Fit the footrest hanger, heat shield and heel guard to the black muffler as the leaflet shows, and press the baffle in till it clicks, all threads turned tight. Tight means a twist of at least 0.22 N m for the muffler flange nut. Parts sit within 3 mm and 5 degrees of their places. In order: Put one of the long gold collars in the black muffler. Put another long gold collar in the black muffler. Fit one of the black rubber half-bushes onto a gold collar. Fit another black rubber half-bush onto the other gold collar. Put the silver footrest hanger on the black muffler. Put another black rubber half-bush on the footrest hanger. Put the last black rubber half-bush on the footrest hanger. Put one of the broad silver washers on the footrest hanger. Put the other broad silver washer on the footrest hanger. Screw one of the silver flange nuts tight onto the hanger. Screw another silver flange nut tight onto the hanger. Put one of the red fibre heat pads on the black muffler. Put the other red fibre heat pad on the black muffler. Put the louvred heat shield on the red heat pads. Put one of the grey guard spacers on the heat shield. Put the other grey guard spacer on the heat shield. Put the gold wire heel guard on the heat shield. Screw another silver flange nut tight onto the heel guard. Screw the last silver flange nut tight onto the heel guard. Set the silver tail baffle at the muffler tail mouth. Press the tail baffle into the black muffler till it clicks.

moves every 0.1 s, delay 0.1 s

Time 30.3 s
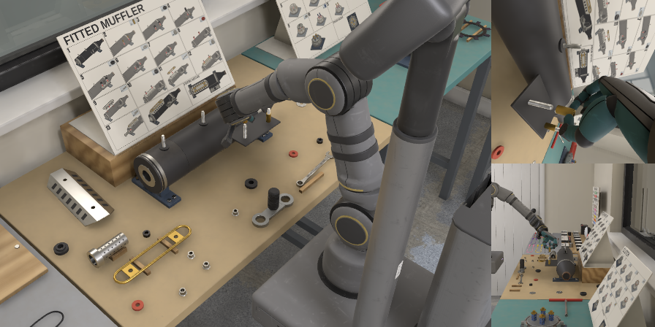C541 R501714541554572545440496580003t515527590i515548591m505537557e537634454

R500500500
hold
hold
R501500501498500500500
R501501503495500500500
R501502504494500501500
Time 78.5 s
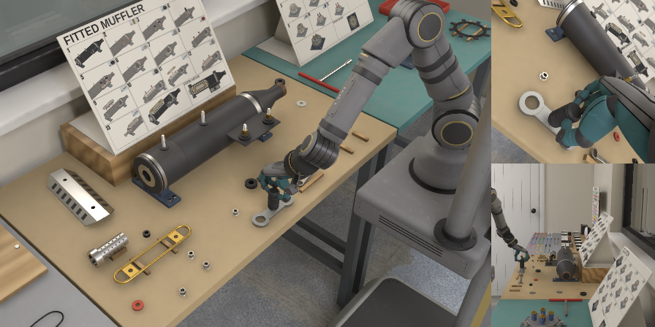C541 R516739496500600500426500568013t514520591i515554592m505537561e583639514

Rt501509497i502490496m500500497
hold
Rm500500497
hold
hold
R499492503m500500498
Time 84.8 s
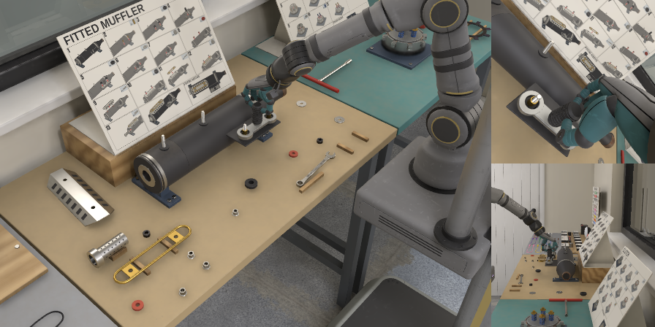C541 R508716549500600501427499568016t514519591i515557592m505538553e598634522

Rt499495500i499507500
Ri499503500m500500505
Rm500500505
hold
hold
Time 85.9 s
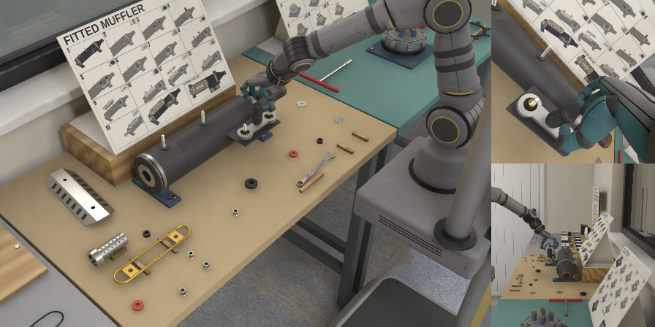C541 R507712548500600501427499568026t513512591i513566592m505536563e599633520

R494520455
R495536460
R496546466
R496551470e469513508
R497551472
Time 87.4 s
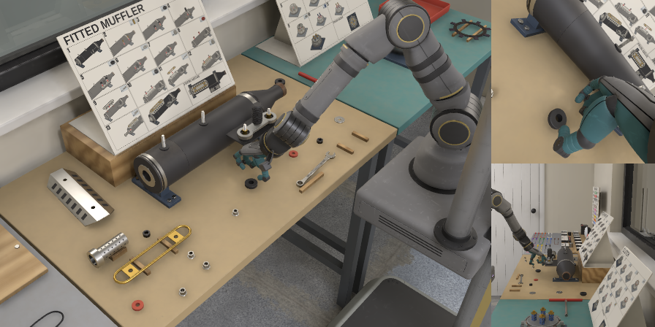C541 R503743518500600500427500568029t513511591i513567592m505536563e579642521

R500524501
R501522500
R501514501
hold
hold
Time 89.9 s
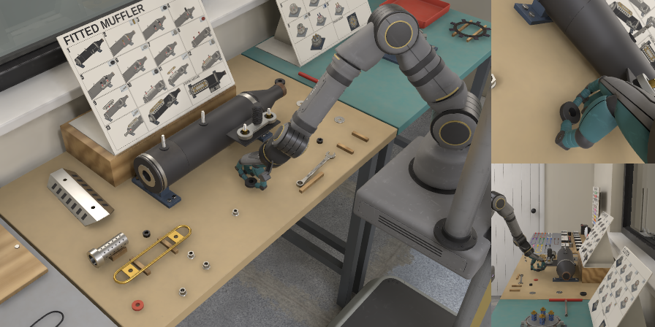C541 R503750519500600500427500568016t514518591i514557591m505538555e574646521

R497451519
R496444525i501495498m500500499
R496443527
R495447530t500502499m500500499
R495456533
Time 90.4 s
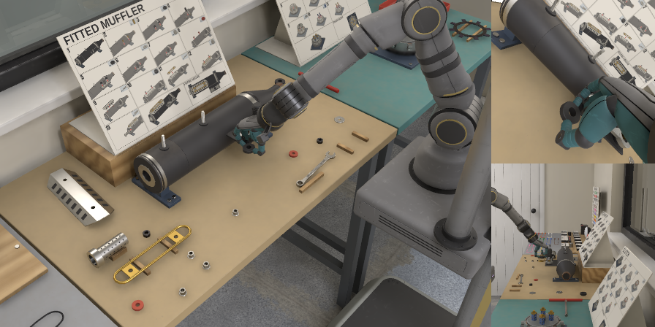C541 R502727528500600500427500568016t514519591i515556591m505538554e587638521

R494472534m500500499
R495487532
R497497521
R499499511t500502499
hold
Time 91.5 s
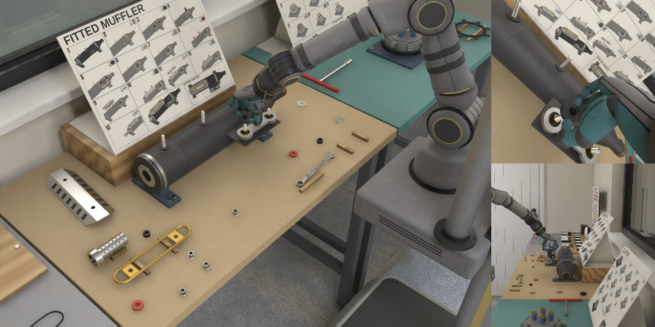C541 R500718540500600500427500568015t514520590i515556591m505538553e591636524

R500505501
R500506501
R500506501
R501507500
R501507500
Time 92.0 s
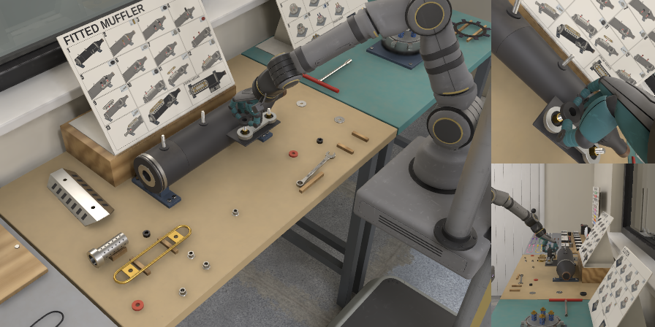C541 R500720540500600500427500568015t513520591i515556591m505538553e590637524

R501507501
R500506501
R500506501
R500506501
R501507501
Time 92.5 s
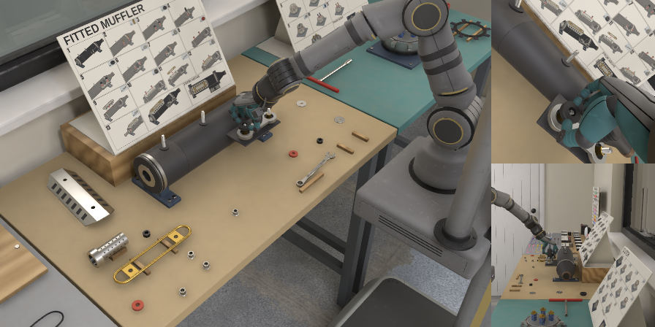C541 R500724540500600500427500568015t513520591i515557592m505538553e589638525

R501507501
R500507501
R500506501
R500504501
hold
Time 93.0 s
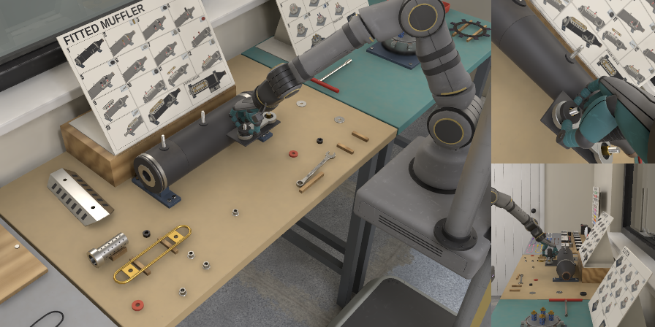C541 R500727540500600500427500568016t513519591i514558592m505538553e588638525

hold
R500500501
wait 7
Ri500494498
Rt500501499i500497499
R500501501t500499500i501500500
Rt500499500i500501500
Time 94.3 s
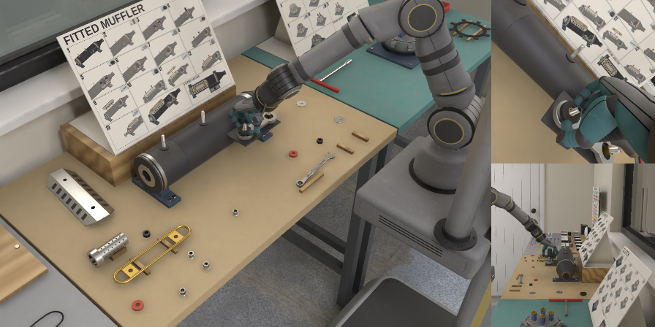C541 R500727540500600500427500568016t513519591i514558592m505538553e587638525

Rt500498500i500502500
Rt500497500i500502500
Rt499495500i499505500
Rt499492500i499510500m500499504
Rt498492500m500499506
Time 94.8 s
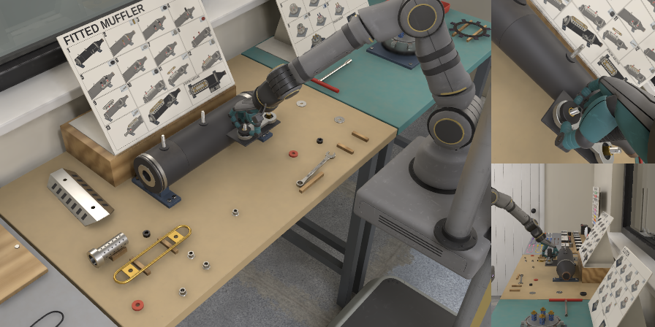C541 R500727540500600500427500568021t513516591i514561591m505538553e587638525

Rt499495500i499504500m500499506
Rt501500499m500500505
hold
Rt501502500i500499500m500500502
hold
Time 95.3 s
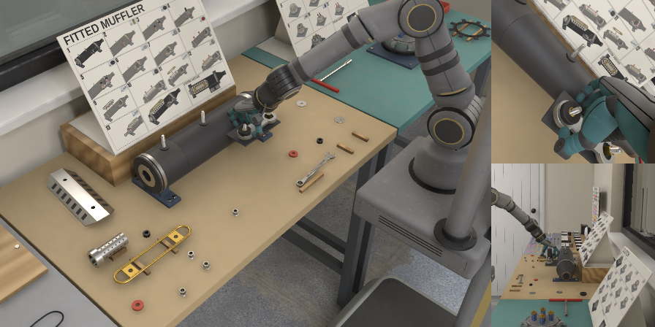C541 R500727540500600500427500568029t513510591i513568591m505536561e587639525

R501499501m500500501
R501487501
R501471502
R504459513
R508456527
R512462542
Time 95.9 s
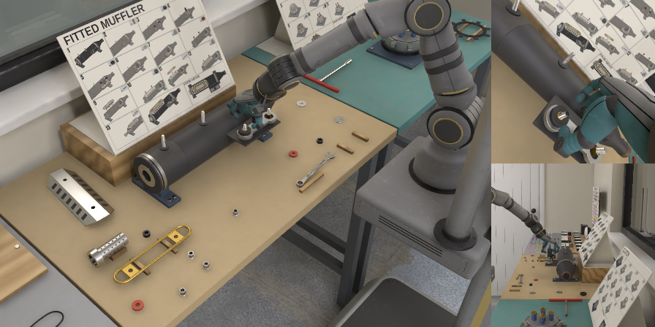C541 R500719542500600500427500568029t513511591i513568591m505536562e591636524

R514469551
R516480556
R517489559
R518501560
R518509561
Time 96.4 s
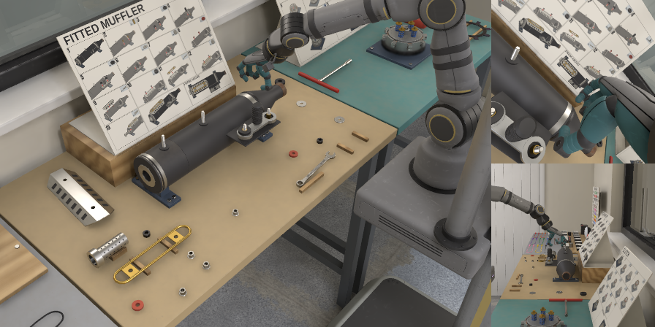C541 R506707563500600500427500568029t513511591i513568591m505536562e598634526

R517517559
R516524557
R516529554
R516532553
R516533552
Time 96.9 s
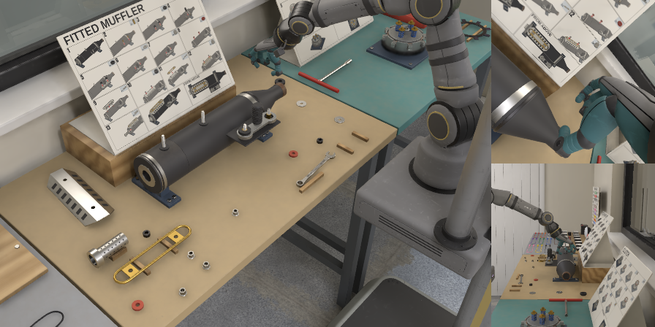C541 R514715590500600499427501568029t513511591i513568591m505536562e598638538

R515534551
R515534551e502526537
R515534551e504530538
R515533551
R515533550
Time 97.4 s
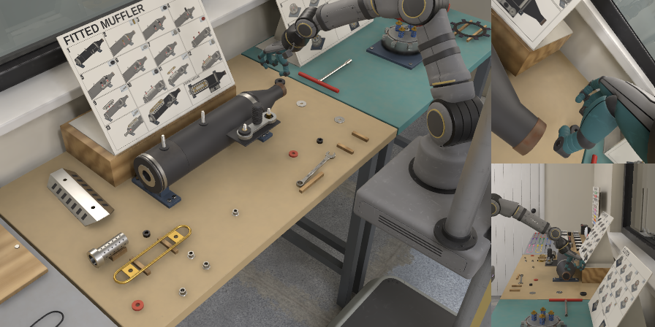C541 R521730613501600499427501568029t513511591i513568591m505536562e598649554

R513529544
R511524537
R507515524
hold
R501502503
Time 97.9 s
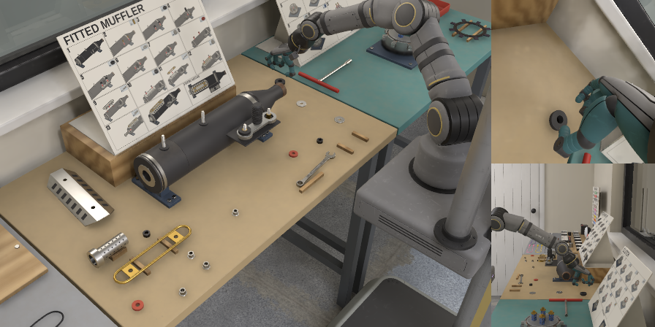C541 R527742631500600499427501568029t513511591i513568591m505536562e599664566

hold
hold
R500509500
R500518500
R500524500
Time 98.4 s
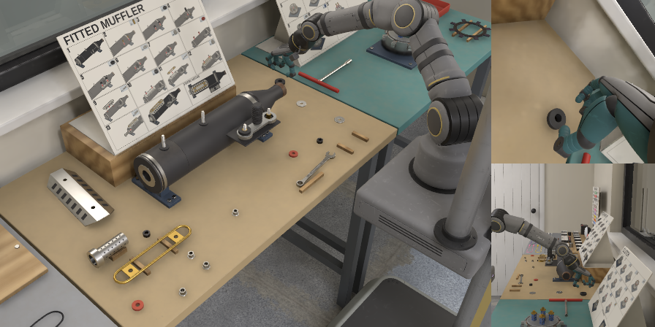C541 R527744632500600500427500568029t513511591i513568591m505536562e599665567

R500521500
R500514500
hold
hold
Rt500503500i500497500
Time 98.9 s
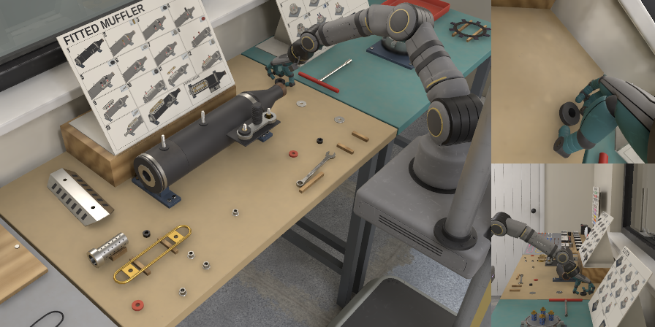C541 R527752632500600500427500568029t513511591i513568591m505536562e597668568

Rt501506500i501495500
Ri501495500
Ri501495500
Ri500495500
Ri500495500
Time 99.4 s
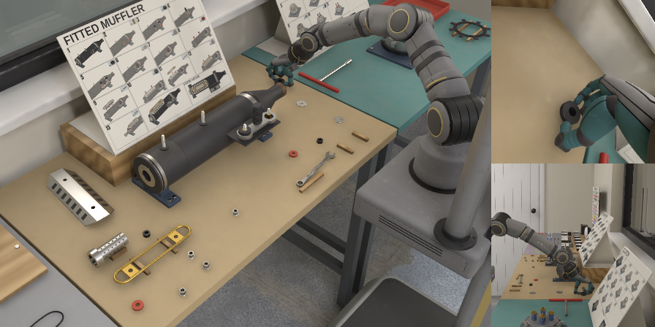C541 R527752632500600500427500568020t514517591i514561591m505536562e597668568

Rt499496500i500495500
Rt500499500i500499500
Rt500503499i500498499m500500499
Rt500503499i500499499m500500497
Rt500504499i500497499
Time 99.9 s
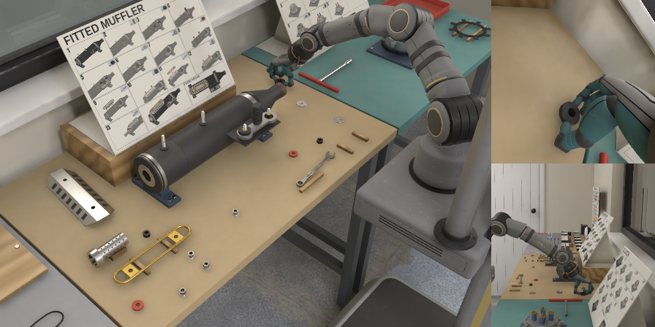C541 R527752632500600500427500568018t514517591i514558591m505536562e597668568

Rm500500497
Ri500496499m500500497
hold
Ri501496499m500500498
Rm500501498
R500498499
R500490497t500502500i500496499
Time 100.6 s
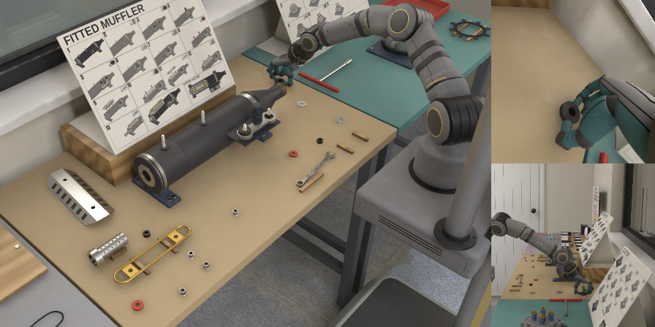C541 R527752632500600500427500568016t514518590i514557591m505537556e597668568

R499481492t500502499m500500499
R497472479
R495467464t500502499i501495498m500500499
R493463454m500500499
R493462450500500500500t500503499i501494498
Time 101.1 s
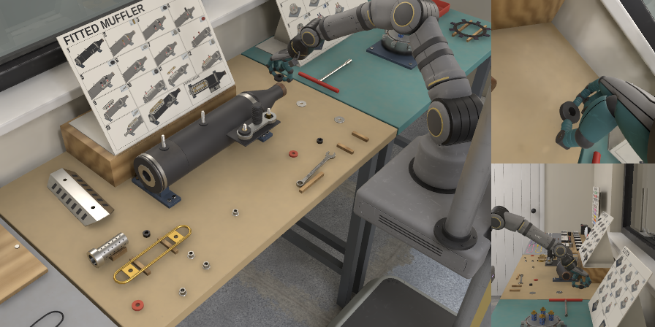C541 R526743625500600500427500568016t514519590i514557592m505537555e598659563

R492463449t500504499m500500499
R492463448i501494498
R492463448t500504498
R493464448m500501499
R492466447
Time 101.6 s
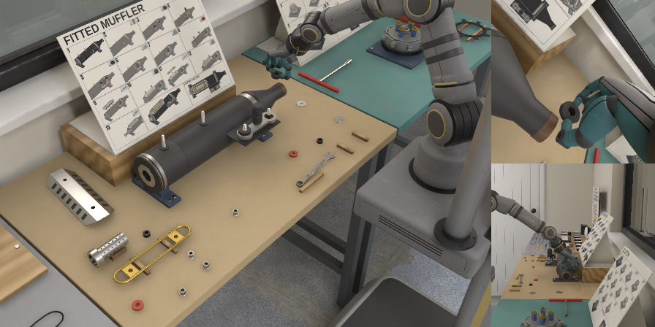C541 R522726603500600501427499568015t514520591i514556591m505537554e599642545

R492471446
R491483443
R491495440
R491503439
R491506442
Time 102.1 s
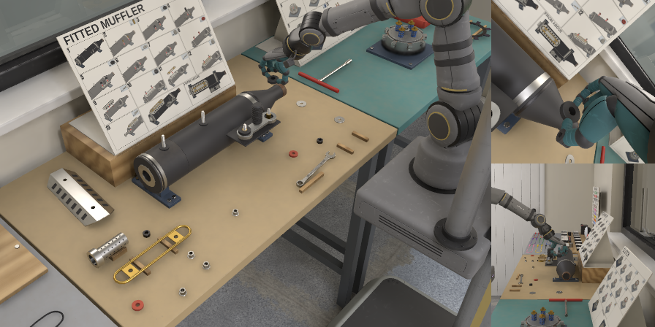C541 R518716577500600500427499568015t514520590i514556591m505538553e601634528

R493506452
R495504464
R497502480
hold
hold
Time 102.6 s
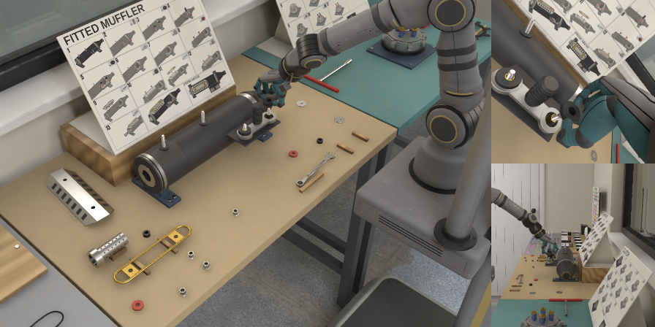C541 R515718557500600500427499568014t514520590i514556591m505538553e601632521

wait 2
R501500500
R501501501
R501503501
R501505501
R500506501
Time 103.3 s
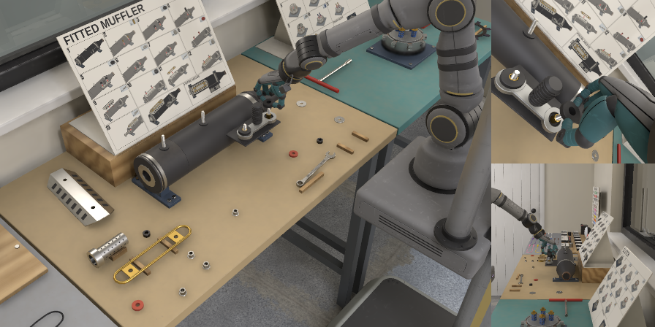C541 R515718557500600500427500568014t514520590i514556591m505538553e601633521

R500506501
R500507501
R500507500
R500507500
R500506501
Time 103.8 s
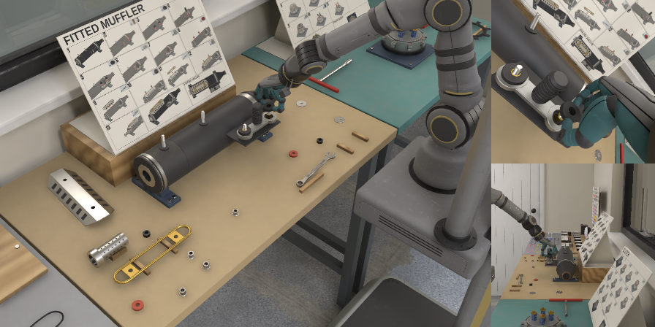C541 R515721557500600500427500568014t514520590i514556591m505538553e600633522

R501506501
R500506501
R500506501
R500507501
R501507501
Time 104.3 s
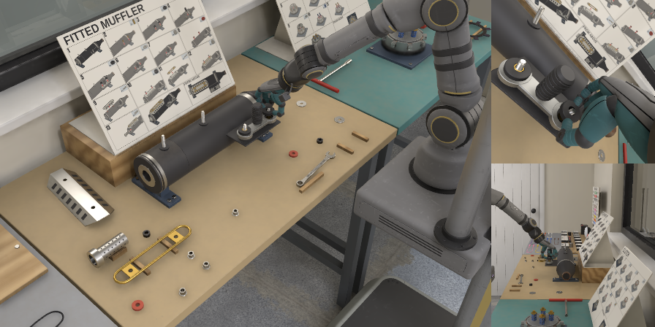C541 R515724557500600500427500568015t514520590i514558592m505538553e599634523

R500507501
R500505500e498502505
R500503500
hold
hold
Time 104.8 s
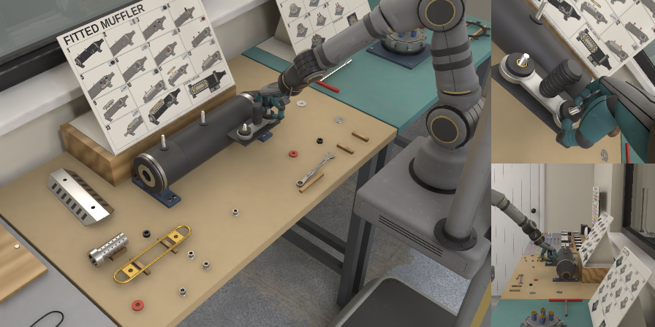C541 R515727557500600500427500568016t514520590i514558592m505538553e598634524

hold
Rt500501499i501495498
Rt500501500i500499500
Rt500499500i500501500
Rt500499500i500501500
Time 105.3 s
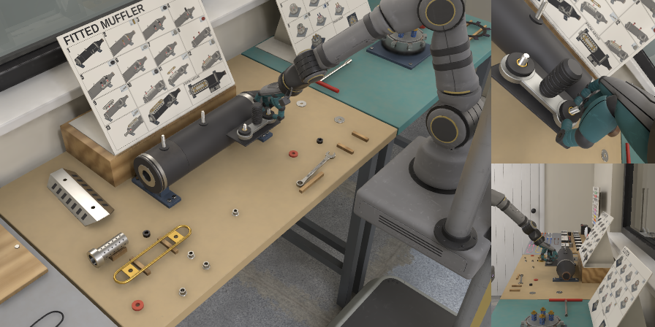C541 R515727557500600500427500568017t514519591i514559592m505538553e598634524

Rt500498499i500502500
Rt500497499i500503500
Rt499492500i499509500m500499503
Rt498492500i498510500m500500505
Rt499495500m500500505
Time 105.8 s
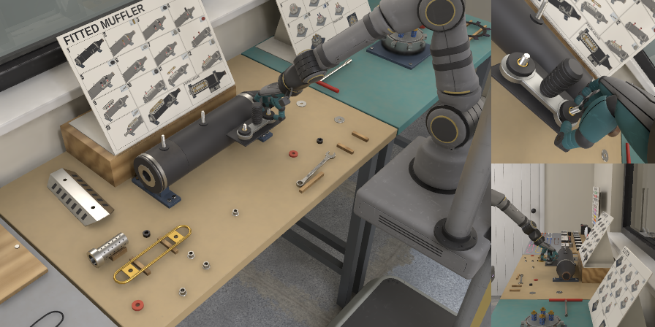C541 R515727557500600500427500568023t514515590i514563591m505538553e598634524

Rt500499500i500501500m500500505
Rm500499504
Ri500498500m500499504
hold
hold
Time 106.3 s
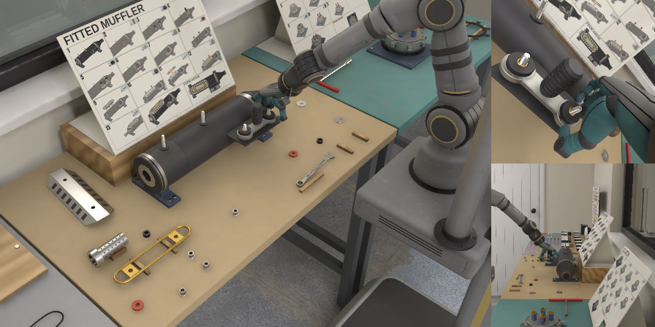C541 R515727557500600500427500568029t513511591i513568591m505537561e598634524

R500493501
R500479501
R504471508t500502500i500499500
R513474524t500503500i500497500m500500499
R521483540t500501500i500499500m500500501
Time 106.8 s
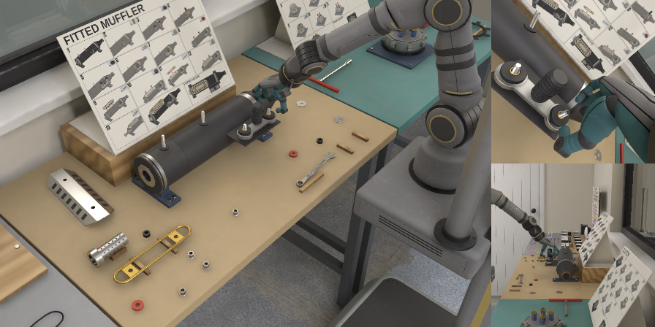C541 R516720558500600500427500568028t513512591i513567591m505537562e600633523

R525492550t500503500i500497500m500500499
R527497553t501500500i500499500m500500501
R528500554
R527505552t500499500i500501500
R525515548
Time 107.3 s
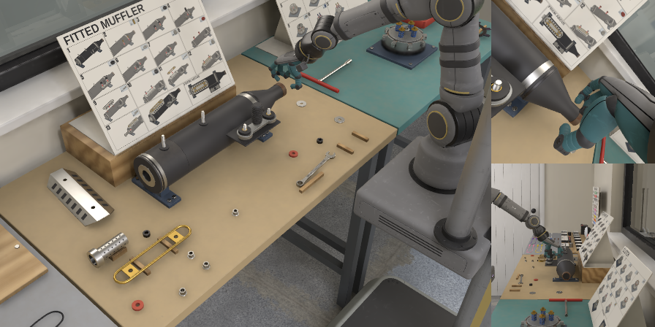C541 R528718580500600500427500568025t514513591i513565591m505537563e605633525

R523526543
R520537538
R518543534
R517546531
R515542528
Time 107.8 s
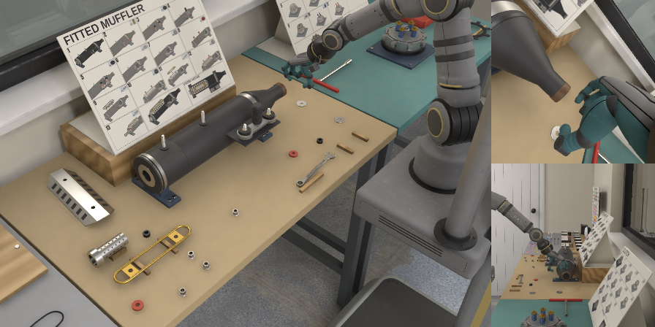C541 R537732598500600499427500568026t513513591i513566591m505537563e605637539

R512534523
R508524515
R504512508
hold
hold
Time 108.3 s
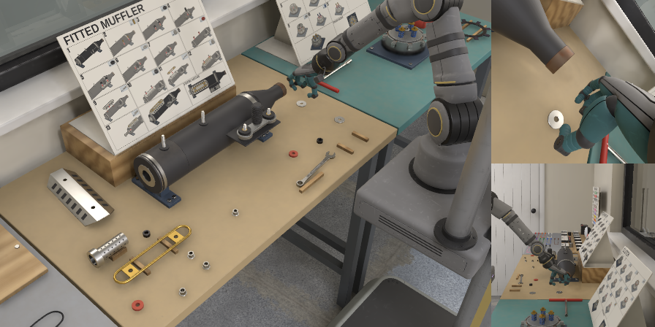C541 R541744606500600500427500568026t513513591i513566591m505537563e604644550

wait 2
R500500500
R500504500
R500513500
R500521500
R501524500
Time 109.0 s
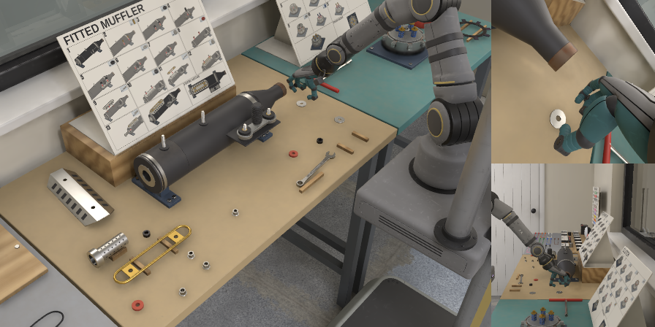C541 R541747606500600500427500568026t513513591i513566591m505537563e603645550

R500519500
R500511500
hold
hold
Rt501505500i501495500
hold
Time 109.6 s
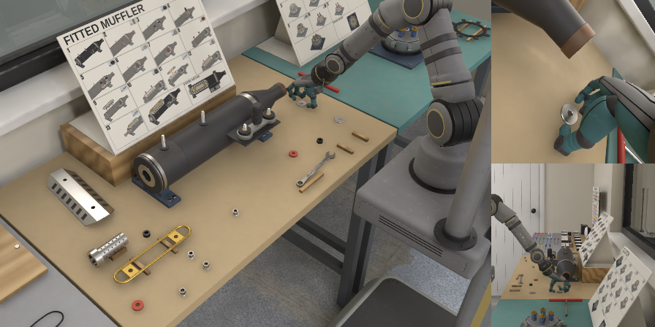C541 R541753606500600500427500568026t513513591i513566591m505537563e599648553

hold
Ri500495500
hold
Rt500501500i500496501
Rt500503500i500496501
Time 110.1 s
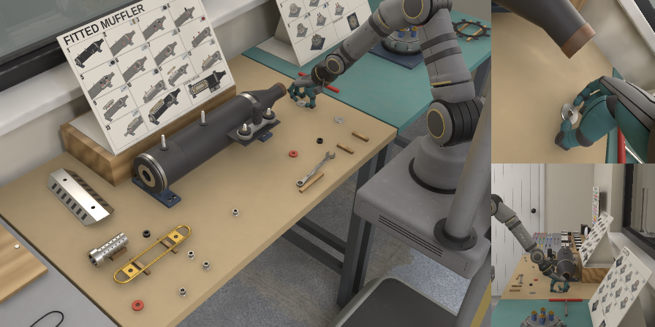C541 R541753606500600500427500568017t514518591i514559591m505537563e599648553

Rt500503500i500495501
Rt500501500i500499500
Rt500502499i500498499m500500499
Rt500503499i501496498m500500497
hold
Rt500504498i501495498m500500497
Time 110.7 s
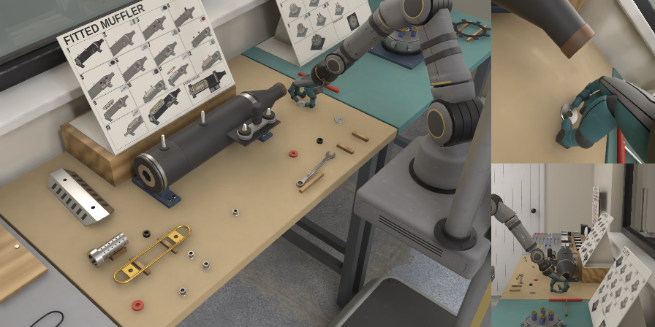C541 R541753606500600500427500568015t514520591i514557592m505537561e599648553

Rm500500497
Ri501494498
hold
Rt500505498i501493498m500500497
Rt500506498i501492497
R500497500
R499488499m500500498
R497476494t501505498i501493498
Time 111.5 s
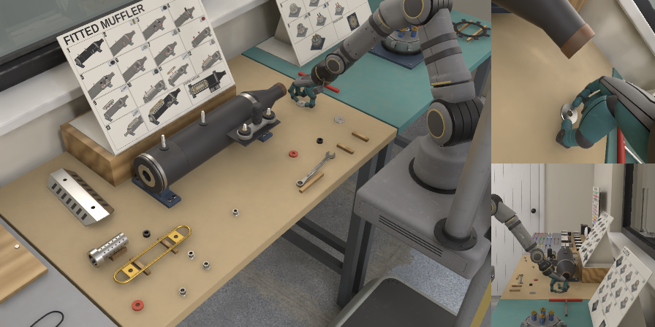C541 R541752606500600500427500568015t514520591i514557592m505537555e599648553

R492463485t501503498i501495498m500501498
R488454478i500496499m500501500
R485450473t500503498i501496498m500500501
R485449471i501495498
R484450470t499504498i501494497
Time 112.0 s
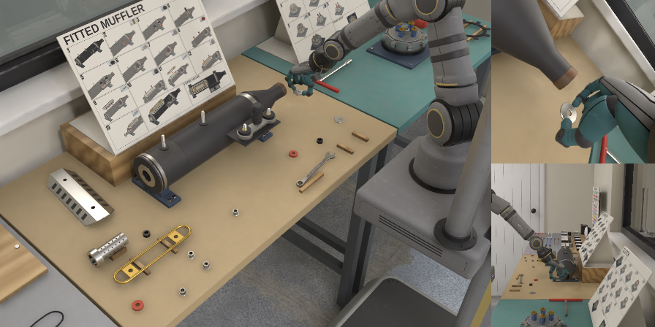C541 R538736599500600500427500568015t515520591i514557592m505538554e603639542

R482456466i501493497m500500499
R478469460t499505498
R476483454t500505498i501492497
R473493449
R472498448
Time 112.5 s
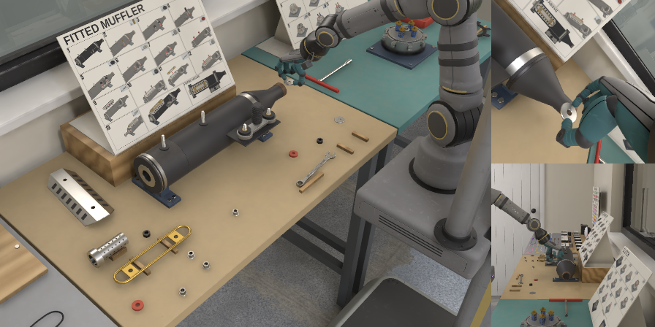C541 R529719582500600500427500568014t514520591i514557592m505537554e604633526

R472499448m500501499
R475500453
R480500462
R486500474
R493500487t500504498i501493497
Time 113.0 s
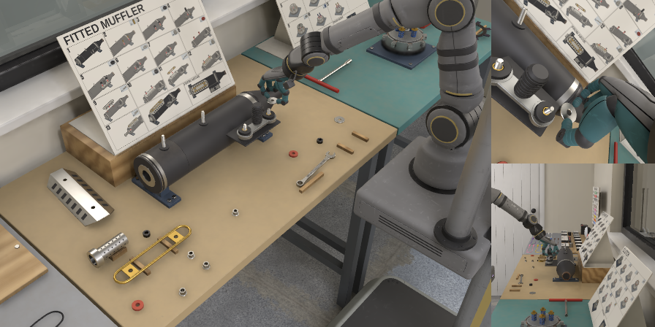C541 R517719560500600500427500568015t514520591i514557592m505538553e602633521

Rt500502499i501495498
Rm500499502
hold
Rm500499503
hold
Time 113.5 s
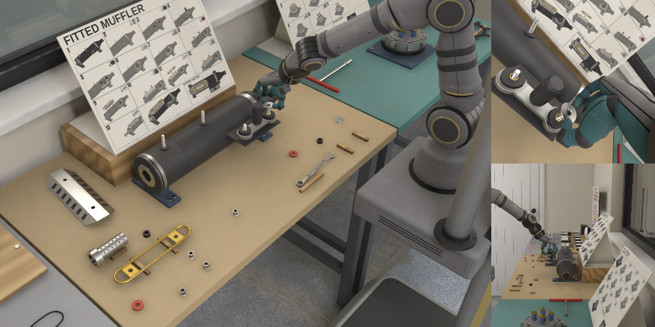C541 R515719557500600500427500568014t514520591i514557592m505537554e601633520

R501501501
R501503501
R501505501
R501506501
R501506501
R500506501
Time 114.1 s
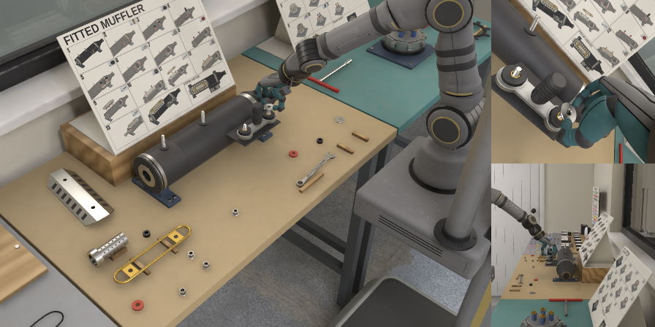C541 R515720557500600500427500568014t514520591i514557592m505537556e600633521

R500506501
R500506501
R500507501
R500507501e498502506
R500506500
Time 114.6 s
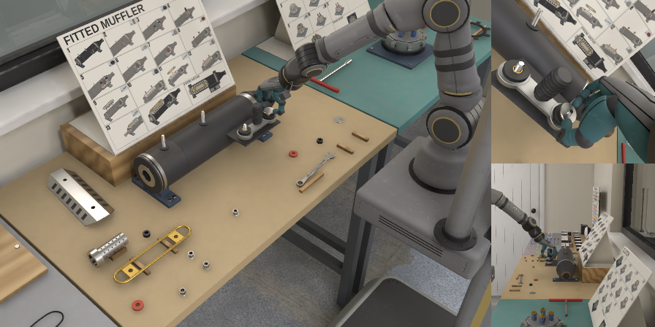C541 R515723557500600500427500568014t514520591i514557592m505537556e599633522

R501504501
hold
hold
R500500501t499503498i501494497m500500499
Rt499504498i501493497m500500498
